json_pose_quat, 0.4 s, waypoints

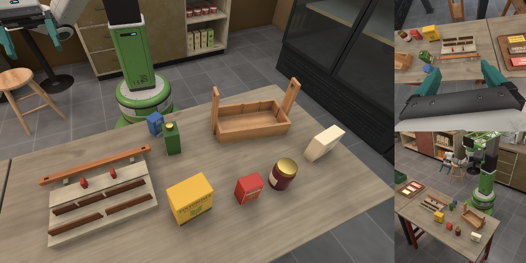R 615 -186 316, 74 16 -65, 24 -97 3, 94. Base. Camera 1212 103 571, -64 15 -75, 23 97 -1
{"arm": {"position": [0.615, -0.186, 0.316], "rotation": [0.037, -0.902, -0.116, -0.414], "gripper": 0.094}, "base": [0.000, 0.000, 0.000]}

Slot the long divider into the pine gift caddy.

{"base": [0.063, 0.083, -0.002]}
